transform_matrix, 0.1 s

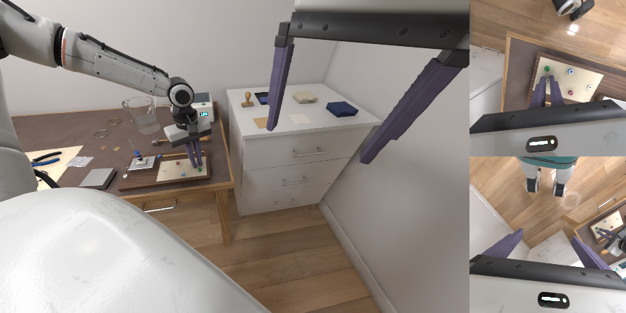R 369 51 309, 0 0 -100, 0 100 0, 128. L 393 382 35, 0 0 -100, -92 38 0, 11. Camera 138 46 451, 60 40 -69, 55 -83 0
right matrix: -1.000 0.001 0.000 0.369 0.001 1.000 0.002 0.051 0.000 0.002 -1.000 0.309; gripper: 0.128
left matrix: -0.383 -0.924 -0.001 0.393 -0.924 0.383 -0.001 0.382 0.002 0.000 -1.000 0.035; gripper: 0.011

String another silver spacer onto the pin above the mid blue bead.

left matrix: -0.383 -0.924 -0.001 0.393 -0.924 0.383 -0.002 0.382 0.002 0.000 -1.000 0.039; gripper: 0.007
